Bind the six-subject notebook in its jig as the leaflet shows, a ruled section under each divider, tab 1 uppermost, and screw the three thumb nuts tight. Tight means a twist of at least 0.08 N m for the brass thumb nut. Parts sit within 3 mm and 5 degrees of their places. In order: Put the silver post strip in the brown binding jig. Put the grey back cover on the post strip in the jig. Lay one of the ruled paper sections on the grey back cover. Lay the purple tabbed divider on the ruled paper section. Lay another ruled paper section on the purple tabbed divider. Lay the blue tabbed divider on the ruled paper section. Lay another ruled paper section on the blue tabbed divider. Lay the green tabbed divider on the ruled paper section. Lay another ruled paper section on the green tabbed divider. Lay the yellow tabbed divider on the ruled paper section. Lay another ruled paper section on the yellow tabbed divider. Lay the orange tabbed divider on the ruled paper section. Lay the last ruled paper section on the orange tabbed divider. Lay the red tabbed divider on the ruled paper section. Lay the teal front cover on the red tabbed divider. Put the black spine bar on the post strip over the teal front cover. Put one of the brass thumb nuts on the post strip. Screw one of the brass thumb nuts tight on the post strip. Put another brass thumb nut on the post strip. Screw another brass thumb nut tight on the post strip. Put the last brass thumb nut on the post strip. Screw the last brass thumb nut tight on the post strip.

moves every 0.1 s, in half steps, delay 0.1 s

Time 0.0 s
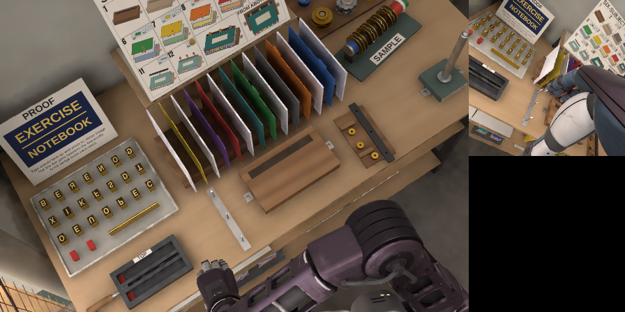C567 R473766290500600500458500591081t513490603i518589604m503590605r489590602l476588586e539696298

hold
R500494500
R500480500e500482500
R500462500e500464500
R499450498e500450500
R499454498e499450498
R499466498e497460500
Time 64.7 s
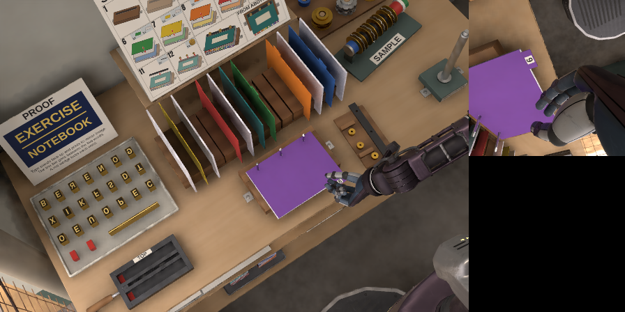C567 R532823366413529540511591459014t513526604i520552605m505553605r492534555l482533550e624766377

R451476529469530506500
R451476529471532508500
R451476529471532508500
R454476529471530508500
R452476530471530508500
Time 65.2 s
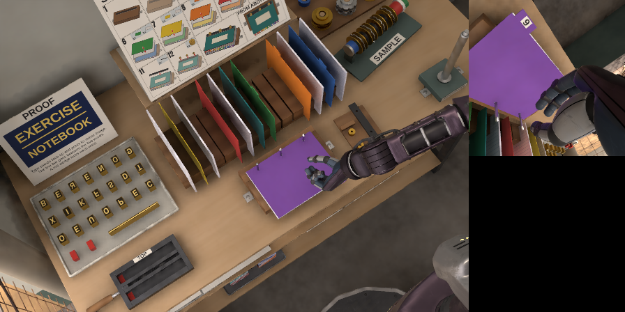C567 R521817373423536553493578438014t513526604i520552605m505553605r492534555l482533550e616764380

R452476530471530508500
R452476530471530508500
R451476529471530508500
R451476529471530508500
R451476529471530505500
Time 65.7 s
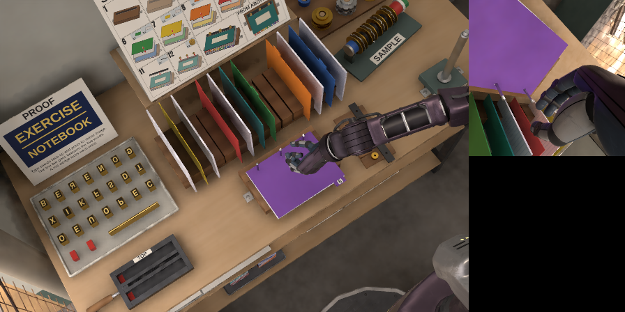C567 R510812381434545560472560425014t513526604i520552605m505553605r492534555l482533550e608763381

R452474530472530507500
R452474530472530507500
R452474530471532508500
R452474530471530508500e463492501
R452476530471530508500
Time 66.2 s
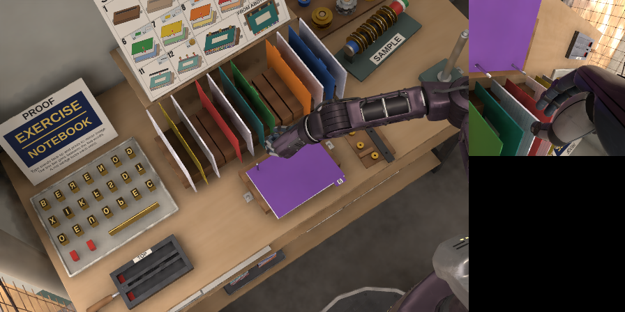C567 R501807388446556563452541422014t513526604i520552605m505553605r492534555l482533550e599763382

R452476530471530508500
R452478530471532508500
R452480530471532508500
R454482532471530508500
R454486532471530508500
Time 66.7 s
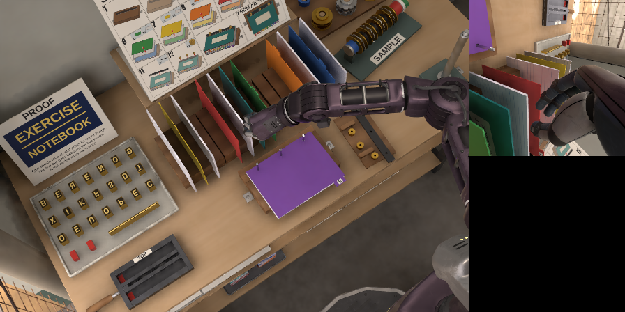C567 R489803397459569559429517431014t513526604i520552605m505553605r492534555l482533550e588762382

R455496530472530507500
R457510526475528507500
R470532516484520505500
R483550508490510503500
R496558501
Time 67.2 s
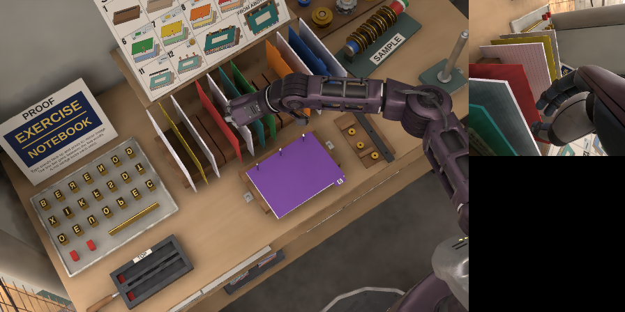C567 R480804403466578552417501445014t513526604i520552605m505553605r492534555l482533550e577765379

R500554500
R500534497
R499516496
hold
hold
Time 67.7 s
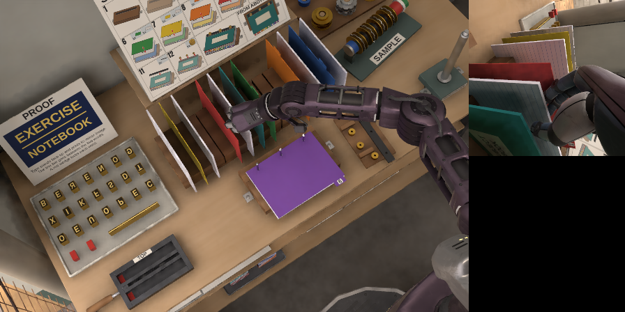C567 R480814403467579551416500446014t513526604i520552605m505553605r492534555l482533550e576771377

hold
hold
hold
R502498496
hold
hold
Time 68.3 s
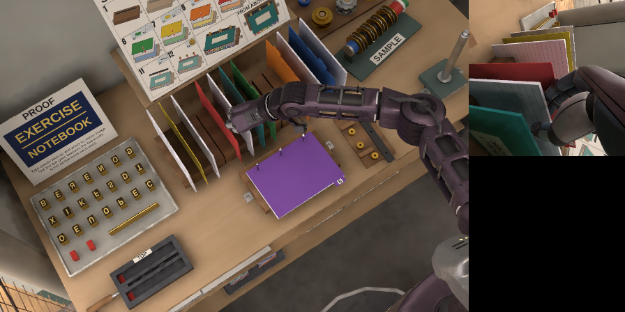C567 R480814403467579551416500446014t513526604i520552605m505553605r492534555l482533550e576771377

hold
Rt500504500i500496500m500495500
hold
Ri500496500m500495500
Rt500503500i500496500m500495500
Rt500503500i500496500m500495500
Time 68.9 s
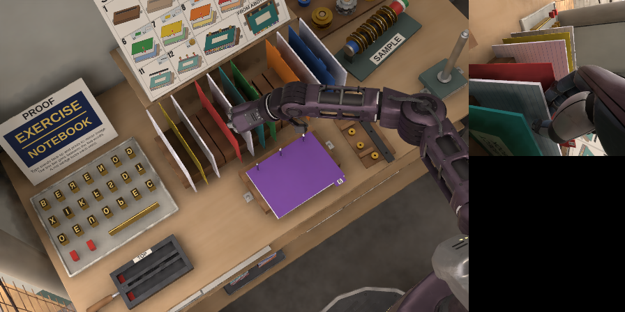C567 R480814403467579551416500446006t513529604i520548605m505548605r492534555l482533550e576771377

Rt500503500i500495500m500495499
Rt500499500i500497500m500499499
Rt501514495i498494497m499493496r500500499l500500499
Rt503528486i496489494m499487492r500500497l500500498
Rt505536478i496485491m498483489
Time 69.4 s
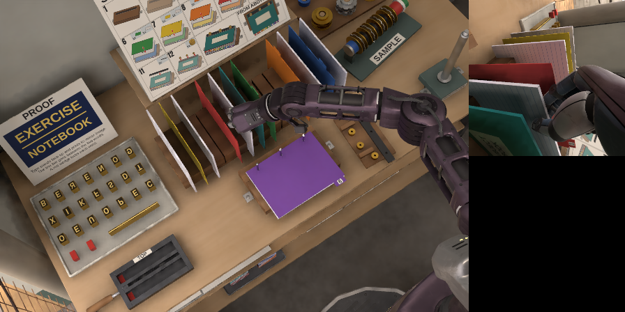C567 R480814403467579551416500446002t513530604i521544606m505544605r492534555l482533550e576771377

Ri497484491l501500498
Rt506533480i498483491m500483489r500500498l501500498
Rr500500498
Rr500500498l500500498
hold
Ri497484491r500500498l500500498
hold
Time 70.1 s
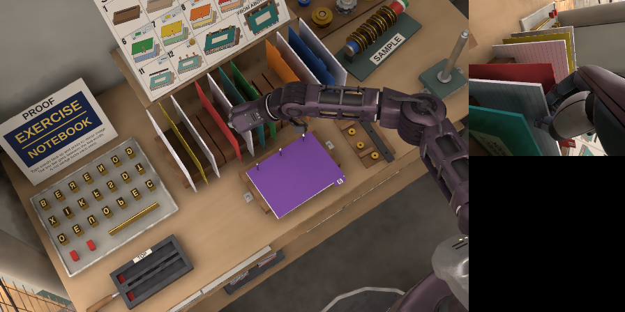C567 R480814403466579551416500445000t513533603i519544604m505544605r492534550l483533545e576771377

R500496497
R500492497i496484492r499501498l500501499
R500486497e502486503
R500468497
R500444497
R500416497
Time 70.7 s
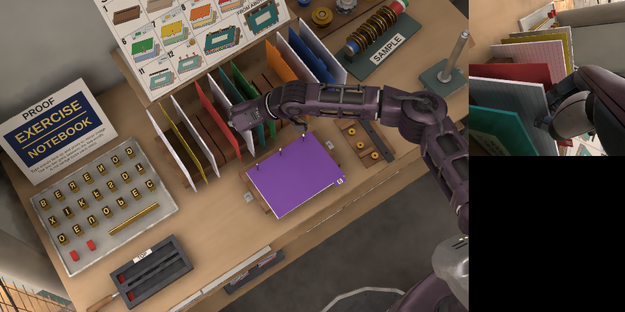C567 R480813403466579551416500446000t513533603i519544605m505544605r491535548l482534544e576768378

R500392497
R500376497
R500370497e499432506
R499372496e496432501
R500376497503500500500e492432499
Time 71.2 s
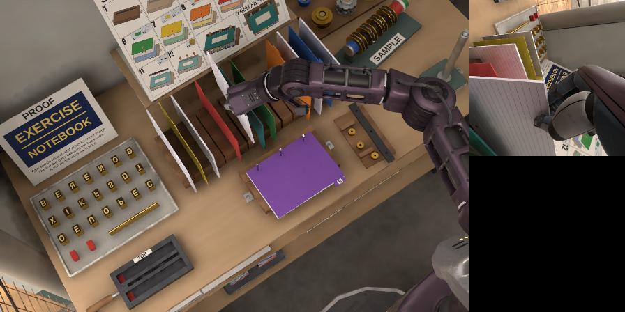C567 R480791403466579551416500446000t513534603i519544605m505544605r491535548l482534544e577757380

R508400491509494498500
R523440481520486497500
R534476473532478495500
R540496470536476494500
R542504469536474494500
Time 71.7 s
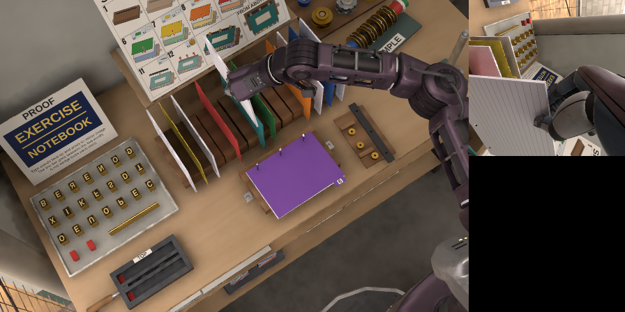C567 R483769401464574557420507440000t513534603i519544605m505544605r491535548l482534544e580746381

R542508469536474494500
R542510469536474494500
R540510470536474494500t504532480i496483491r500501499l500501499
R540512470535474493500
R540514470535474493500
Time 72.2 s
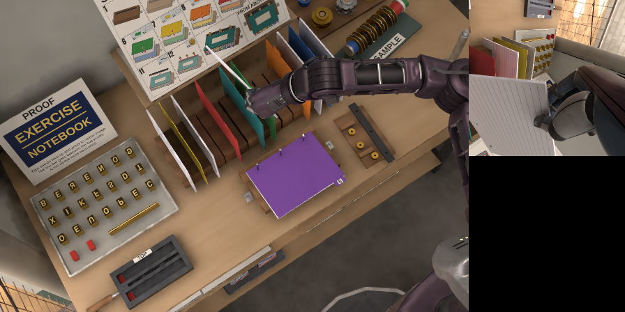C567 R493770395453557568435530430000t513534603i520544605m505544605r491535547l482534543e592747382

R542518469536474494500
R540520470536474494500
R540524470536474494500
R542526472536474494500
R542528472536474494500
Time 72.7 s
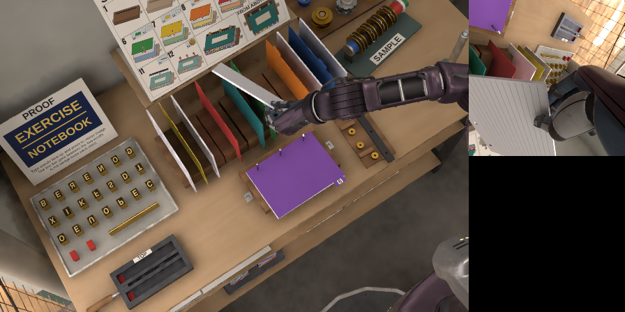C567 R502774389441539571452554431000t513534603i520544605m505544605r491535547l482535543e602748383

R542530472536474494500
R542534472537474491500
R540534473538474493500
R540536473536474494500
R540538473535474495500
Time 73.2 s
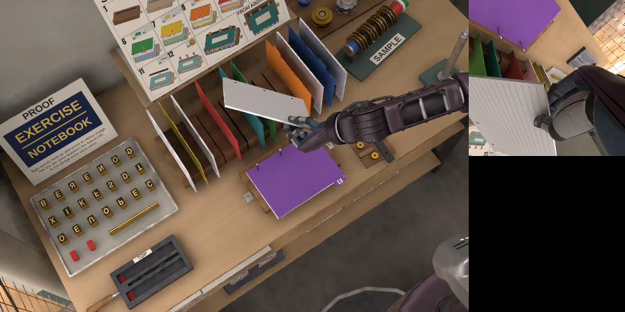C567 R511781383428522566469575441000t513534603i520544605m505544605r491535547l482535543e612752382

R543542474536474494500
R541544475536474494500
R541548475536474494500
R540552473536474494500
R540562476536476494500
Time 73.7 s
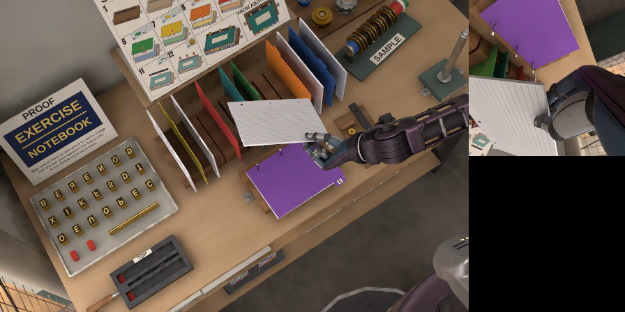C567 R520789377417509555482589458000t513534603i520544605m505544605r491535547l482535543e622756379

R535574477532478495500
R531586481528480496500e524532486
R525590483523484497500
R522592485520486497500
R520590487518486496500
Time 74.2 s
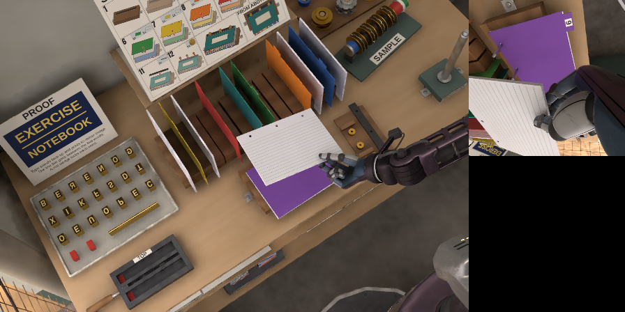C567 R528805372408500540492598480000t513534603i520544605m505544605r491535547l482535543e629764375

R517576489515488496500
R511558491
R503534495504498499500t503532481r500501500
hold
R499502498
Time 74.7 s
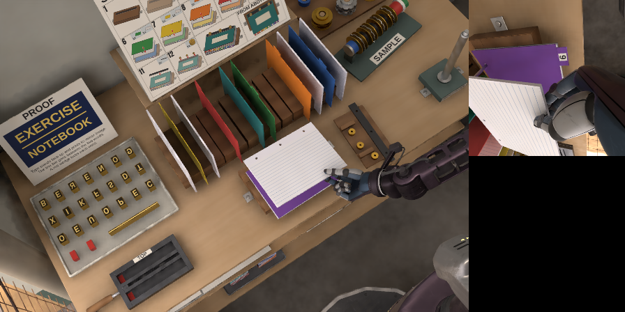C567 R532823370405498532495599491000t513533603i520544605m505544605r491535547l482535543e630772373

R499500498
hold
R499502498
R500510500502500493500
R502518499506498488500
R502522499
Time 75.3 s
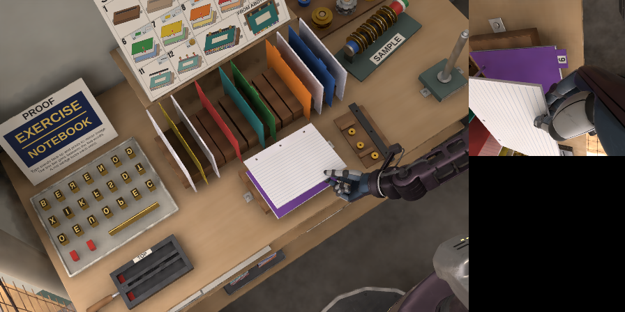C567 R532825369405499532496600491000t513533603i520544605m505544605r492536547l482535543e629772373

R500518500503498495500
R500512500502494499500
R500506500500490500500
R499502498500504500500
R499500496500518497500
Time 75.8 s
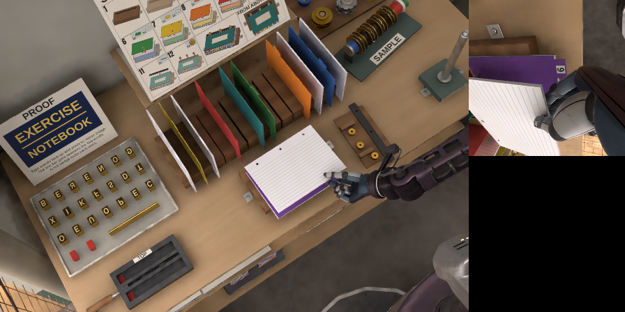C567 R532829370404503529501600494000t512533603i520544605m505544605r492536547l482535543e628773374

R496498495499514496500
R499498498495498494500
R498506501493492495500
R500516500493496495500
R499524498
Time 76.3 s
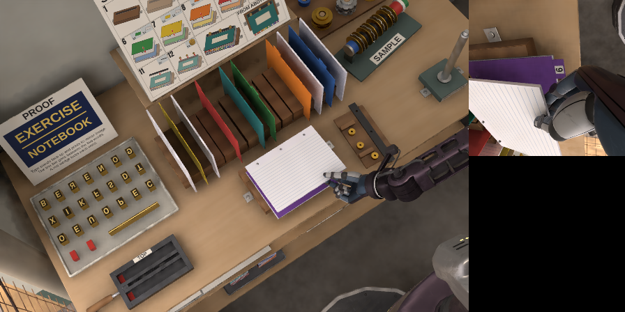C567 R532829370405507532504600491000t512533603i520544605m505544605r492536547l482535543e627772374

R497524500498500497500
R499516498
R499506498499500498500
hold
hold
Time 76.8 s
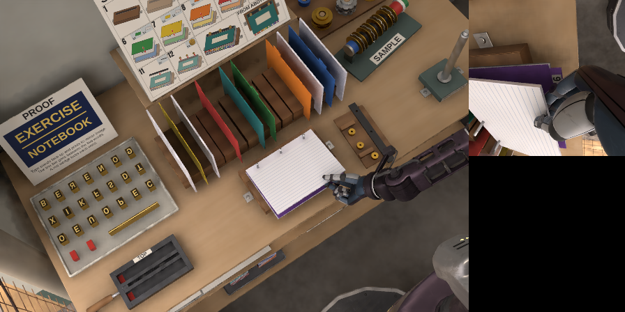C567 R532834370405510531507599489000t512533603i520544605m505544605r492536547l482535543e625774375

hold
Rt501518492i498492496m499491495
Rt499500500i500499500m500499500
R499496498t500498500i500502500m500502500
R500494497t500497500i500504500m500504500
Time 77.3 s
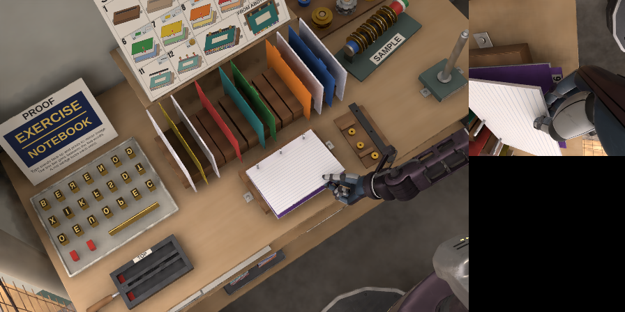C567 R532834370406510531507599489001t512531604i520544605m504544605r492536547l482535543e625774375

R500492497t500496500i500507500m501507500r500500501l500500501
R502494493t500495500i500507500m501507500r500497503l500499504
R510498487t501497500i500506500m501504500r500499504
R520502477i499504500r500498504
R525502470i500501500r500500505l501498503
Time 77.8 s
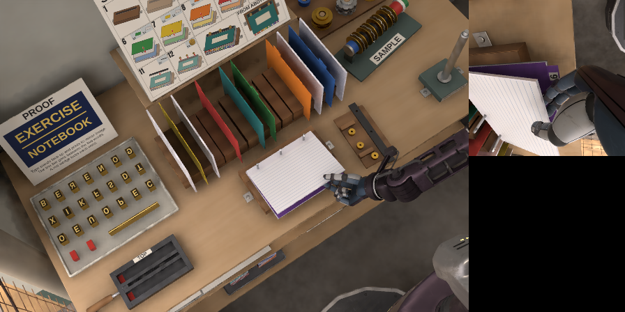C567 R533833369406510531507599489014t512526604i520553605m505553605r492534550l482534546e626773374

R525494470i500499500l501499503
R518476478t500500501i500497500
R510460490497500500500r500500502
R499458511490508503500l500500501
R495464529478516505500
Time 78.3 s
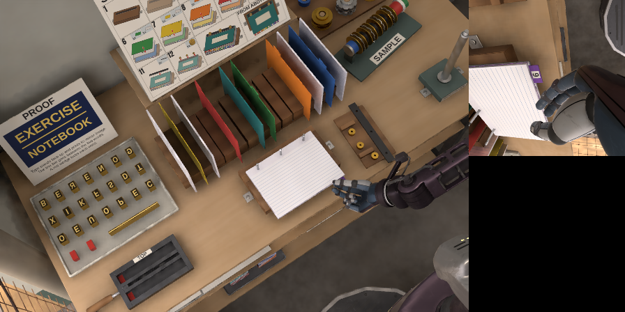C567 R538828364406510531507599488014t513526605i520552605m505552605r492534555l482533549e630772373

R494468543471524505500
R493468549467526506500
R493470552468528508500
R491470553468528508500
R494472553467528506500
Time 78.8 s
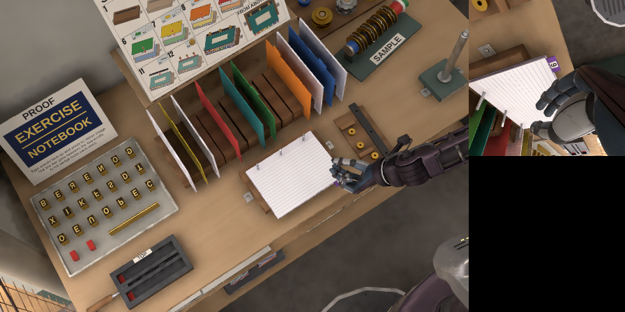C567 R537821375413515546497593464013t513526605i520552605m505552605r492534556l482532550e633766373

R494472553467528506500
R494474553467528506500
R493474552467528506500
R493472552467528506500
R493472552465530507500
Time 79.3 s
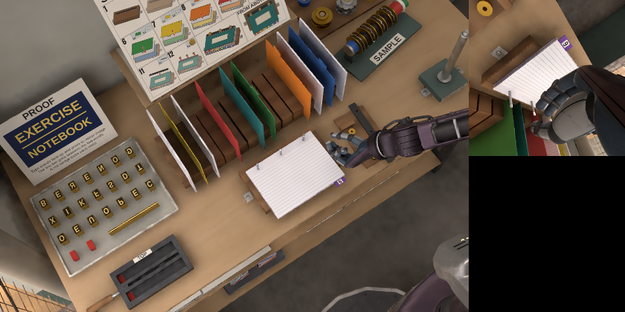C567 R536815388424525560482580443013t513526605i520552605m505552605r492534556l482532550e633761374

R493472552466530509500
R493472552468528508500
R492472555467528506500
R492472555467528506500
R494474553467528506500
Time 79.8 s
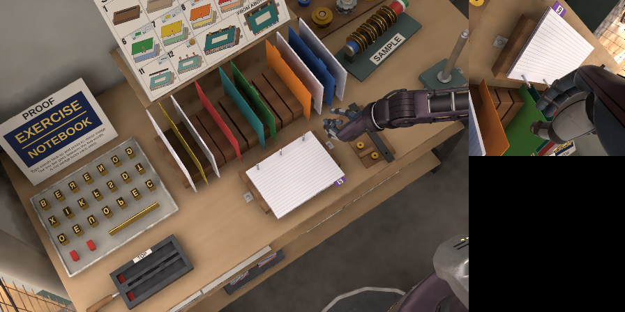C567 R535810401437539567462560430013t513526605i520552605m505552605r492534556l482532550e631757375

R493472552467528506500e482484509
R493472552465528507500
R492470555468528508500
R492472555467528506500
R495474555467528506500
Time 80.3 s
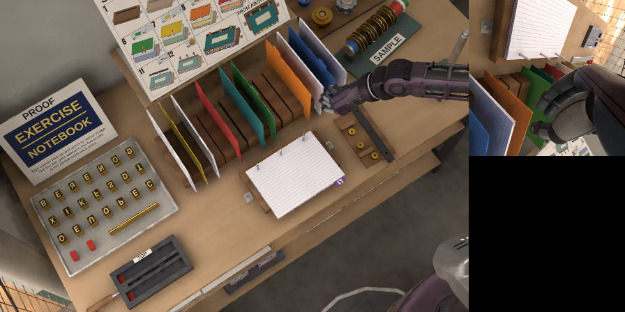C567 R534804415449554567443538427013t513526605i520552605m505552605r492534556l482532550e627754377

R494478553465528507500
R495484555468530508500
R492490555468530508500
R494496556467528506500
R494506553467528506500
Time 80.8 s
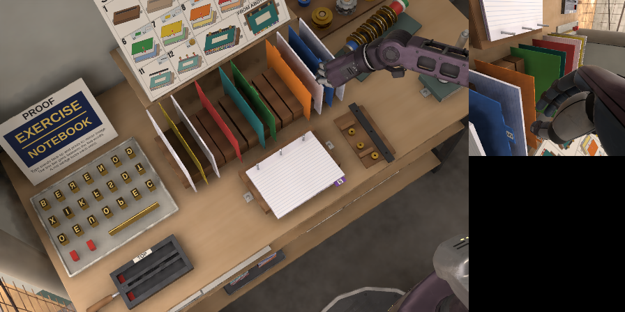C567 R533800428461570560425514435013t513526605i520552605m505552605r492534556l482532550e620754380

R494516551469526506500
R496536534480520503500
R496552518490510503500
R498560504e483528501
R500556500
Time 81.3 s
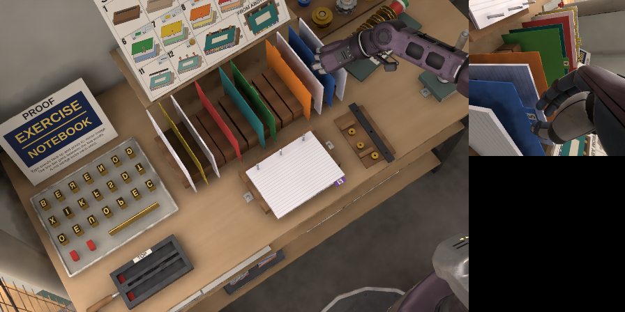C567 R532808437467579551416500446013t513526605i520552605m505552605r492534556l482532550e610759382

R500534497
hold
hold
R500498497
hold
Rt500506500i500496500m500495500
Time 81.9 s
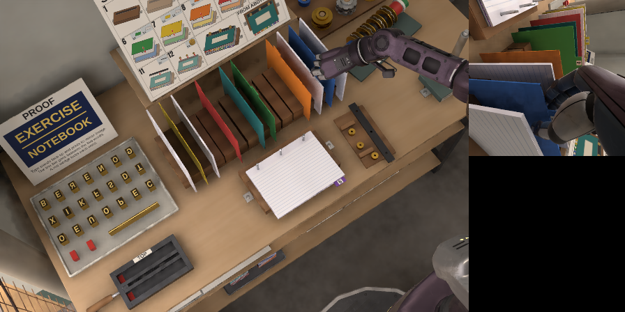C567 R532814437466579552416500446013t513526605i520552605m505552605r492534556l482532550e609763381

hold
Rt500506500i500496500m500495500
Rt500506500i500495500m500495500
Rt500505500m500495500
Ri500495500m500495500
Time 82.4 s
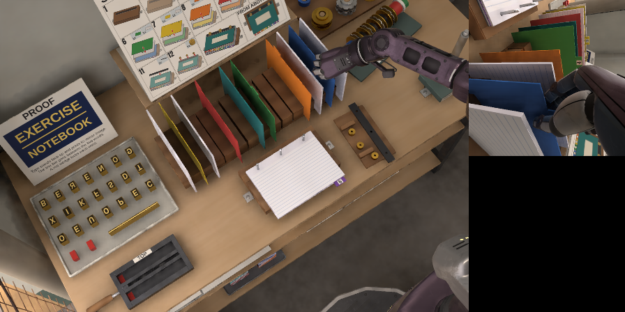C567 R532814437466579552416500446001t513533605i520547605m505546605r492534556l482532550e609763381

Rt501509497i499497499m500497498
Rt503524489i498491496m499491494r500500498l500501498
Rt505536478i496485492m498485489l501500498
Rt505537475i496482490m498482488r500500497l501500498
Rt505536476i495481490m498481488l501500498
Rr500500498
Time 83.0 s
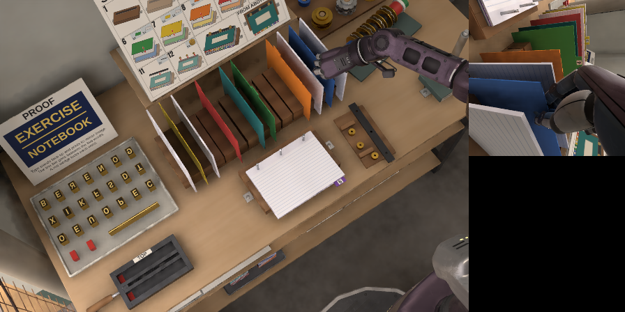C567 R532814437466579552416500446000t513537604i519545605m505545605r492534553l483533548e609763381

Rr500500498l500500498
R499494496r500500498l500500498
R499490496
R500480497r500500498l500501498
R500458497
R500432497
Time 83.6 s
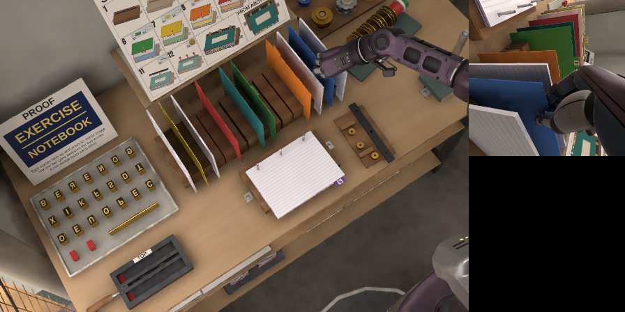C567 R532813437466579552416500446000t512537604i519545605m505545605r492534550l482533545e609762382

R500404497r500501498l500501499
R500384497e511444501
R500374497e506440501
R499372496e502440499
R499380493502498499500e499450498
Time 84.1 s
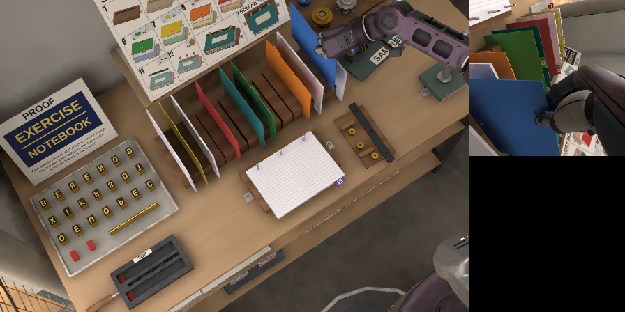C567 R532789437466579552416500446000t513537604i519545605m505545605r492535548l482535543e611751382

R498390488506496498500t506535477r499501499e499452496
R499424473515488496500
R501460456523478494500
R501484446531472494500
R502496445532470492500
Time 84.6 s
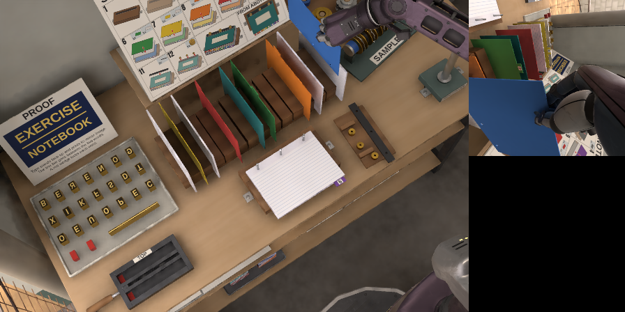C567 R532770433464575556420507440000t513537604i519545605m505544605r491535547l482535543e614742381

R501502443532470492500
R501506443532470492500
R501508446532470492500
R501512446532470492500
R501514446532470492500
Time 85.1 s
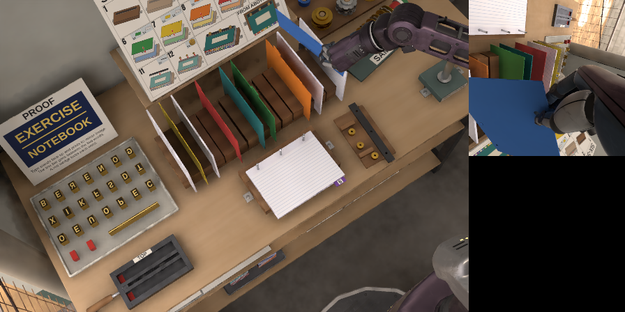C567 R532771420453560565439531427000t513537604i519545605m505544605r491535547l482535543e622743378

R501516446532470492500
R501518446531470491500
R501522446531470491500e524500491
R501524446532472492500
R502526448531472494500
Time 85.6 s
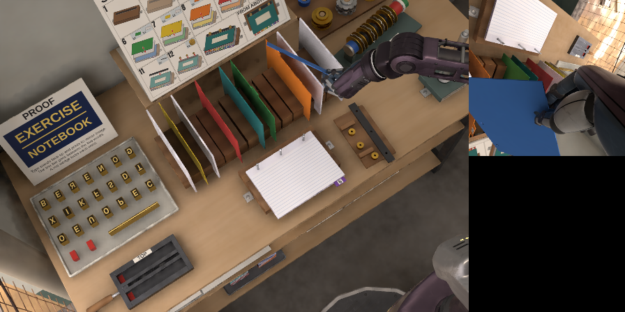C567 R532774409442548566458552425000t513537604i519545605m505544605r491535547l482535543e627744377

R502528448531470494500
R502530448531470491500
R502532448532470492500
R499534447532470492500
R500534449532470492500
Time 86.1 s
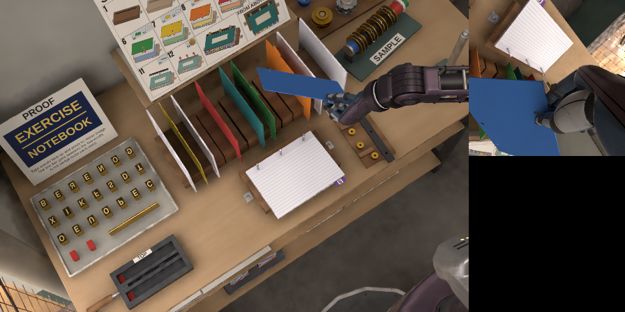C567 R532782396428534561480574435000t513537604i519545605m505544605r491535547l482535543e631746375

R500536449532470492500
R502540448532472492500
R500542449532472492500
R500544449532470492500
R500550449531470491500
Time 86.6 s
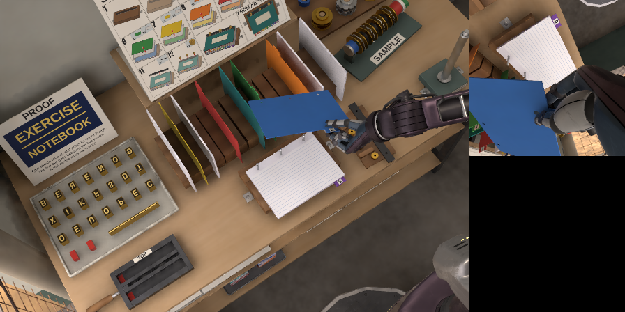C567 R532790384417524550499589455000t513537604i519545605m505544605r491535547l482535543e632749375

R500564452529472492500
R501578456528476493500t505535477i496481489r500501500
R500584464522480495500
R501588469518482496500
R499588473516484495500
